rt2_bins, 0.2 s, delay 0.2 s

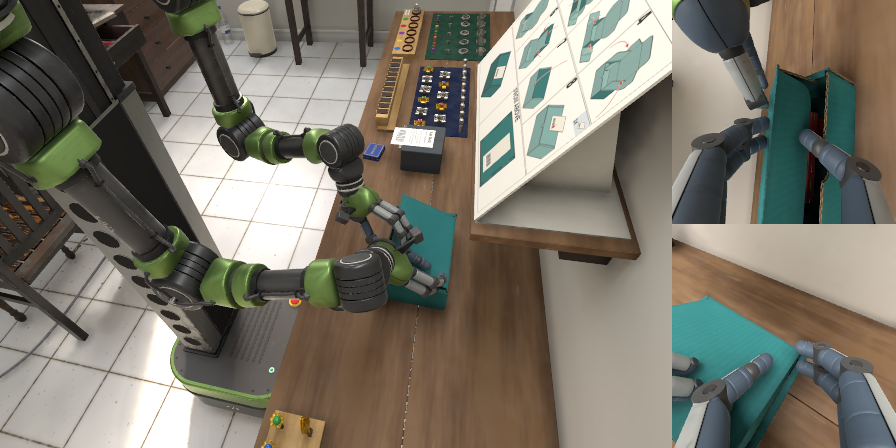R 618 -90 906, 65 37 -66, 56 -82 9, 24, tips 0 -21 145, 12 20 147, -12 20 147. L 543 -24 902, 76 -45 -48, -53 1 -85, 32, tips 0 25 146, 12 -23 147, -12 -25 147. Base. Camera 599 -549 1581, -22 62 -76, 97 23 -9

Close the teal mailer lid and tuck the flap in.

0 128 128 128 128 128 128 207 128 128 128 128 128 128 128 128 128 128 128 128 128 128 128 221 128 127 128 128 127 128 128 129 128 128 128 128
